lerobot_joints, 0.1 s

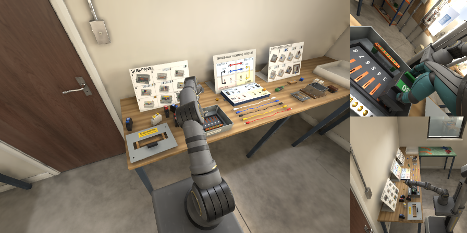R joints 0 59 -34 55 12 106 150, 470 -165 96, 0 0 -100, -100 -2 0, 43, tips 12 11 104, 18 67 106, 3 67 105. Torso joints 560. Base. Camera 15 133 682, 64 -22 -74, -32 -95 0
{"j1.pos": -0.1, "j2.pos": 58.5, "j3.pos": -34.0, "j4.pos": 55.3, "j5.pos": 11.7, "j6.pos": 105.6, "j7.pos": 150.3, "grip.pos": 53, "thumb_x.pos": 12.3, "thumb_y.pos": 11.3, "thumb_z.pos": 104.5, "index_x.pos": 17.6, "index_y.pos": 66.7, "index_z.pos": 105.6, "middle_x.pos": 3.2, "middle_y.pos": 66.9, "middle_z.pos": 104.9, "t1.pos": 560.4, "forward.pos": 0.0, "left.pos": 0.0, "turn_left.pos": 0.0}

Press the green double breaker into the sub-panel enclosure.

{"j1.pos": -0.1, "j2.pos": 59.3, "j3.pos": -34.1, "j4.pos": 55.0, "j5.pos": 11.5, "j6.pos": 105.2, "j7.pos": 150.7, "grip.pos": 35, "thumb_x.pos": 13.2, "thumb_y.pos": 29.3, "thumb_z.pos": 101.5, "index_x.pos": 17.3, "index_y.pos": 56.6, "index_z.pos": 104.4, "middle_x.pos": 3.4, "middle_y.pos": 59.6, "middle_z.pos": 103.1, "t1.pos": 560.5, "forward.pos": 0.0, "left.pos": 0.0, "turn_left.pos": 0.0}
